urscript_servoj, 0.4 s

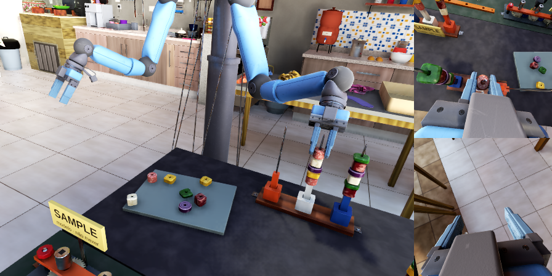R joints 0 17 99 0 -81 0, 651 -216 188, 58 0 -82, 0 -100 0, 94. L joints 75 23 92 34 -92 -52, 341 713 211, 63 17 -76, 25 -97 0, 28. Torso joints 698. Base. Camera 1034 890 536, -69 -58 -43, -66 75 6
servoj([0.0003, 0.2938, 1.7278, 0.0027, -1.4068, 0.0021]) # right
rq_move(0) # right
servoj([1.3128, 0.3934, 1.6083, 0.5986, -1.5979, -0.9155]) # left
rq_move(179) # left
set_torso([0.698])
set_base([0.000, 0.000, 0.0000])

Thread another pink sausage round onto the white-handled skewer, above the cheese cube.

servoj([0.0000, 0.2944, 1.7282, 0.0026, -1.4079, 0.0024]) # right
servoj([1.3108, 0.3917, 1.6046, 0.5927, -1.5982, -0.9162]) # left
rq_move(136) # left
set_base([0.000, 0.000, 0.0001])
